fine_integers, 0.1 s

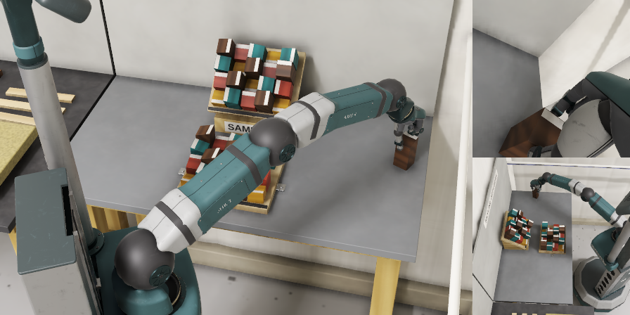R 772 334 79, 1 -2 -100, 90 44 -1, 23, tips 15 20 124, 15 71 125, 7 44 69. Base. Camera 52 -913 1270, 16 73 -66, 97 -25 -4
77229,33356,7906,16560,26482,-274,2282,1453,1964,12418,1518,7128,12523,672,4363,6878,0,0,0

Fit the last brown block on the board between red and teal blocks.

77260,33339,7892,16517,26487,-276,835,1489,2456,12348,1504,6700,12478,670,4363,6866,-1,1,0
